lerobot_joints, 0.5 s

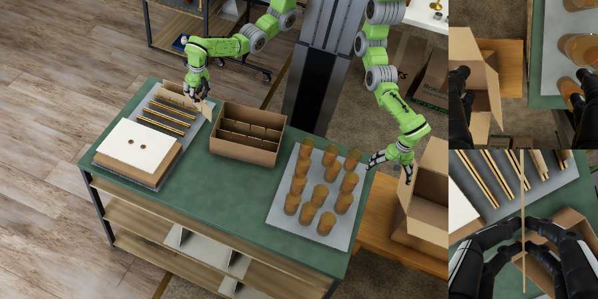R joints 24 -7 73 50 114 154 -62, 483 -378 206, 1 -1 -100, -88 47 -1, 0, tips 18 -7 146, 18 8 146, -18 7 147, -18 -8 146. L joints 30 -4 73 39 53 -139 114, 482 425 177, 0 0 -100, 0 -100 0, 126, tips 18 74 147, 18 -74 147, -18 -74 147, -18 74 147. Torso joints 785. Base. Camera 1588 208 1482, -56 -23 -79, -42 91 3
{"right_j1.pos": 24.0, "right_j2.pos": -7.3, "right_j3.pos": 73.0, "right_j4.pos": 50.3, "right_j5.pos": 114.0, "right_j6.pos": 154.3, "right_j7.pos": -61.9, "right_grip.pos": 0, "right_thumb_x.pos": 18.4, "right_thumb_y.pos": -7.4, "right_thumb_z.pos": 146.3, "right_index_x.pos": 18.4, "right_index_y.pos": 7.8, "right_index_z.pos": 146.5, "right_middle_x.pos": -18.4, "right_middle_y.pos": 7.4, "right_middle_z.pos": 146.5, "right_ring_x.pos": -18.4, "right_ring_y.pos": -7.6, "right_ring_z.pos": 146.3, "left_j1.pos": 29.5, "left_j2.pos": -3.6, "left_j3.pos": 72.8, "left_j4.pos": 39.3, "left_j5.pos": 53.2, "left_j6.pos": -139.1, "left_j7.pos": 113.6, "left_grip.pos": 100, "left_thumb_x.pos": 18.4, "left_thumb_y.pos": 74.0, "left_thumb_z.pos": 146.6, "left_index_x.pos": 18.4, "left_index_y.pos": -74.1, "left_index_z.pos": 146.5, "left_middle_x.pos": -18.4, "left_middle_y.pos": -74.1, "left_middle_z.pos": 146.5, "left_ring_x.pos": -18.4, "left_ring_y.pos": 74.1, "left_ring_z.pos": 146.5, "t1.pos": 784.5, "forward.pos": 0.0, "left.pos": 0.0, "turn_left.pos": 0.0}

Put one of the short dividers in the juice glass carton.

{"right_j1.pos": 8.6, "right_j2.pos": -19.2, "right_j3.pos": 74.1, "right_j4.pos": 63.4, "right_j5.pos": 104.9, "right_j6.pos": 164.7, "right_j7.pos": -36.4, "right_grip.pos": 0, "right_thumb_x.pos": 18.4, "right_thumb_y.pos": -3.2, "right_thumb_z.pos": 144.7, "right_index_x.pos": 18.4, "right_index_y.pos": 2.1, "right_index_z.pos": 143.7, "right_middle_x.pos": -18.4, "right_middle_y.pos": 0.2, "right_middle_z.pos": 143.3, "right_ring_x.pos": -18.4, "right_ring_y.pos": -1.7, "right_ring_z.pos": 143.8, "left_j1.pos": 29.5, "left_j2.pos": -3.6, "left_j3.pos": 72.8, "left_j4.pos": 39.3, "left_j5.pos": 53.2, "left_j6.pos": -139.1, "left_j7.pos": 113.6, "left_grip.pos": 100, "left_thumb_x.pos": 18.4, "left_thumb_y.pos": 74.0, "left_thumb_z.pos": 146.6, "left_index_x.pos": 18.4, "left_index_y.pos": -74.1, "left_index_z.pos": 146.5, "left_middle_x.pos": -18.4, "left_middle_y.pos": -74.1, "left_middle_z.pos": 146.5, "left_ring_x.pos": -18.4, "left_ring_y.pos": 74.1, "left_ring_z.pos": 146.5, "t1.pos": 784.4, "forward.pos": -0.1, "left.pos": 0.0, "turn_left.pos": 0.0}
